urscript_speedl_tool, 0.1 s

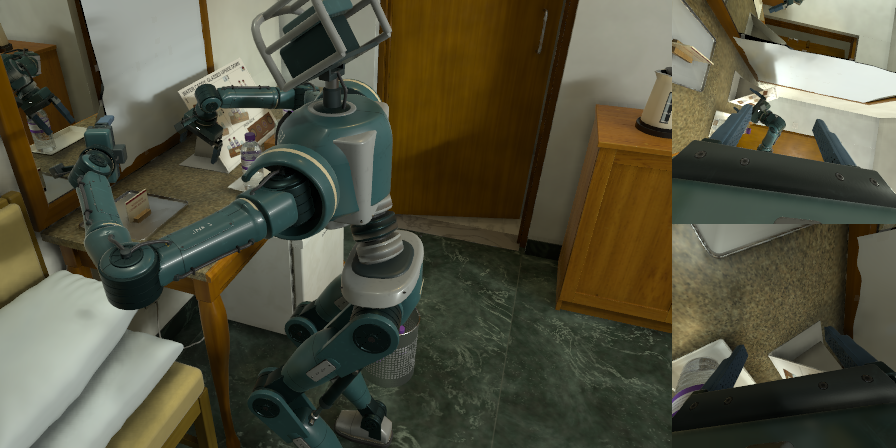R -419 683 1544, -32 88 36, -81 -44 38, 108. L -502 485 1145, -16 8 98, 2 -100 8, 85. Base. Camera 1580, 0 53 85, 100 0 0

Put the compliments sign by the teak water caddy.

speedl(in_tool([0.216, 0.043, 0.013, -0.29, 0.03, -1.32]), a=5) # right
rq_move(5) # right
speedl(in_tool([0.000, 0.000, 0.000, 0.00, 0.00, 0.00]), a=5) # left
rq_move(58) # left
set_base([0.000, 0.000, 0.00])
